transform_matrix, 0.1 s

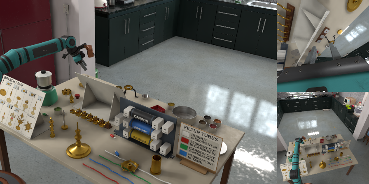R 833 173 321, 51 -4 -86, 39 90 19, 43. Base. Camera -71 -1615 1173, 54 70 -46, 81 -59 5
matrix: -0.769 0.393 0.505 0.833 0.433 0.900 -0.041 0.173 -0.471 0.187 -0.862 0.321; gripper: 0.043
base: 0.000 0.000 0.000

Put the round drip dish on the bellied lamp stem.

matrix: -0.801 0.219 0.557 0.871 0.277 0.961 0.021 0.234 -0.531 0.171 -0.830 0.295
